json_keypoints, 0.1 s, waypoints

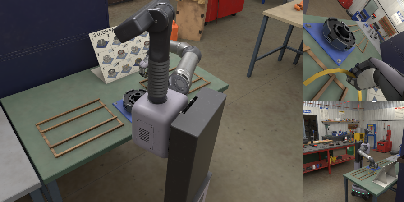R 404 -474 74, 1 0 -100, 36 93 0, 0, tips 13 36 103, 19 44 104, 5 42 103, -8 35 48. Base. Camera -307 620 928, 41 -67 -62, -84 -54 2
{"arm": {"points": [403.4, -474.0, 194.2, 400.5, -483.2, 74.2, 407.7, -464.5, 74.2], "thumb": [13.1, 36.4, 102.9], "index": [19.5, 44.0, 104.4], "middle": [4.8, 42.4, 103.5], "ring": [-8.4, 35.0, 48.0]}, "base": [0.0, 0.0, 0.000]}

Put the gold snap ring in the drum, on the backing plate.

{"arm": {"points": [371.7, -422.9, 284.2, 367.7, -432.3, 164.2, 376.1, -414.1, 164.2], "thumb": [12.9, 34.3, 103.5], "index": [19.4, 43.7, 105.3], "middle": [4.8, 43.9, 104.8], "ring": [-8.4, 33.5, 55.4]}}
